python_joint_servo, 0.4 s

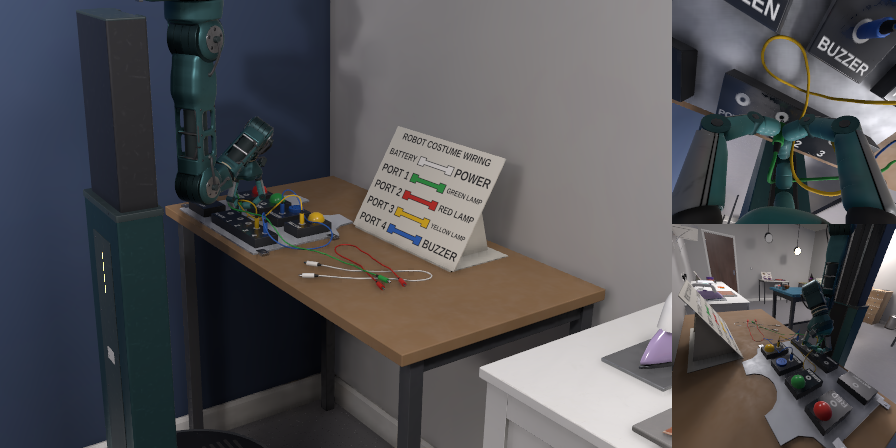R joints -28 -9 123 37 -94 130, 273 186 57, -7 2 -100, -1 -100 -2, 6, tips 0 -14 137, 6 4 133, -12 7 137. Torso joints 769. Base. Camera -753 -1921 825, 50 80 -33, 85 -53 0
arm.servo_j([-0.489, -0.148, 2.140, 0.649, -1.637, 2.264])
arm.gripper.move(0.006)
arm.move_thumb(0.000, -0.014, 0.137)
arm.move_index(0.006, 0.004, 0.133)
arm.move_middle(-0.012, 0.007, 0.137)
torso.move(0.769)
base.move(0.000, 0.000, 0.000)

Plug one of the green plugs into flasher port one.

arm.servo_j([-0.436, -0.113, 2.045, 0.724, -1.671, 2.259])
arm.gripper.move(0.000)
arm.move_thumb(0.000, -0.006, 0.132)
arm.move_index(0.006, 0.003, 0.132)
arm.move_middle(-0.002, 0.001, 0.131)
